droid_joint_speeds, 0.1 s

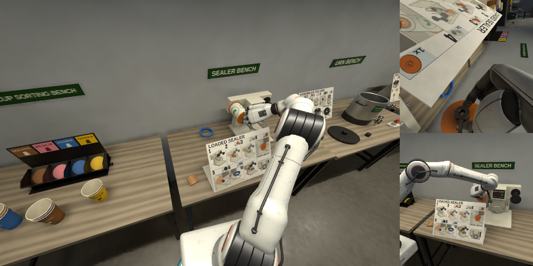R joints 44 44 69 28 93 153, 715 -334 249, 77 0 -63, -12 98 -14, 10, tips 19 46 176, 21 92 178, 9 63 89, -14 60 80, -31 59 72. Torso joints 556. Base. Camera 24 137 829, 72 -15 -67, -21 -98 0

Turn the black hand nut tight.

[0.05, 0.12, -0.13, 0.00, 0.23, 0.00, 1.00, 0.000, 0.000, 0.000, 0.000, 0.000, 0.000, 0.000, 0.000, 0.000, 0.000, 0.000, 0.000, 0.000, 0.000, 0.000, 0.001, 0.000, 0.000, 0.00]
